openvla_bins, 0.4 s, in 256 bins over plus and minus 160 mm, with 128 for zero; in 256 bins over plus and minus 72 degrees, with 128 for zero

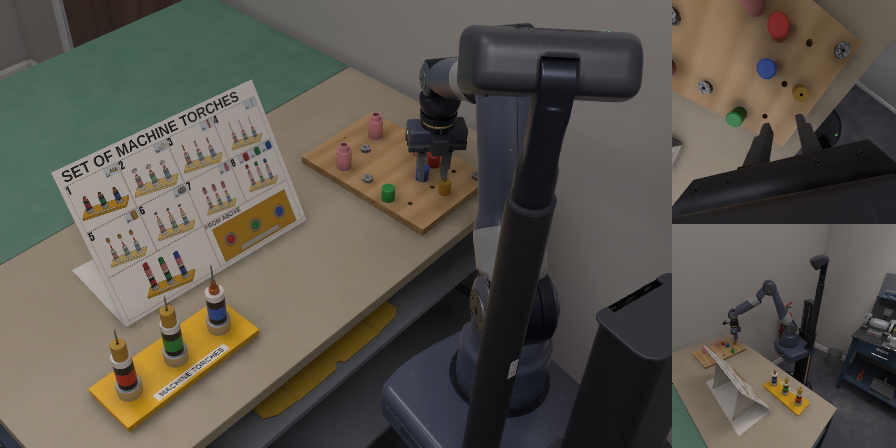R 191 -99 1675, 0 74 68, 100 -5 7, 35. Base. Camera 1147, 0 -74 -67

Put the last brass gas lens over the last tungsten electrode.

151 125 153 128 127 128 81 128 128 128
